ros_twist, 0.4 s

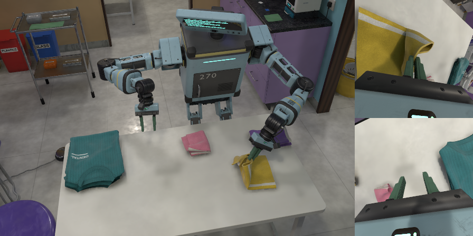R 408 -415 1050, 40 -4 -91, -10 -100 0, 46. L 585 55 928, 21 -54 -82, -9 -84 53, 5. Base. Camera 1656 -416 2172, -75 9 -65, 15 99 -5

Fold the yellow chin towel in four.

right_twist: {linear: {x: 0.000, y: 0.000, z: 0.000}, angular: {x: 0.00, y: 0.00, z: 0.00}}
right_gripper: {position: 0.046}
left_twist: {linear: {x: 0.008, y: 0.072, z: -0.036}, angular: {x: -0.31, y: 0.04, z: 0.00}}
left_gripper: {position: 0.004}
cmd_vel: {linear: {x: 0.000, y: 0.000}, angular: {z: 0.000}}
